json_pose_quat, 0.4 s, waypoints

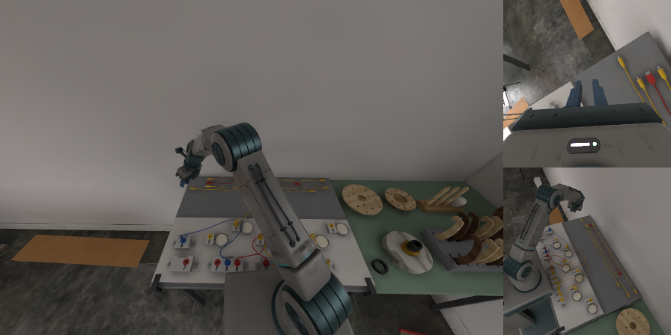R 565 431 162, -2 47 -88, 84 -48 -27, 20. Base. Camera 6 144 784, 72 -5 -69, -7 -100 0
{"arm": {"position": [0.565, 0.431, 0.162], "rotation": [0.216, -0.853, -0.464, -0.107], "gripper": 0.020}, "base": [0.000, 0.000, 0.000]}

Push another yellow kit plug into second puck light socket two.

{"arm": {"position": [0.639, 0.432, 0.106], "rotation": [0.266, -0.713, -0.591, -0.267]}}
